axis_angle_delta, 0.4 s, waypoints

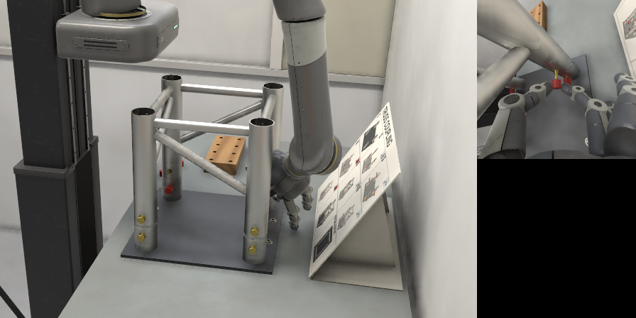R 403 10 95, -40 66 -64, 82 -7 -58, 14, tips 0 -19 176, 30 110 168, 0 18 178, -30 110 168. Base. Camera 512 -1360 775, -12 91 -41, 99 14 4

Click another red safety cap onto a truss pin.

position: 0.0 0.8 0.0; rotation: 0.02 -0.15 -0.99 0.2; gripper: 0.0; thumb: 0.0 0.3 -0.1; index: 0.0 0.0 0.0; middle: 0.0 -0.5 -0.1; ring: 0.0 -0.1 0.0
base: 0.0 0.0 0.0
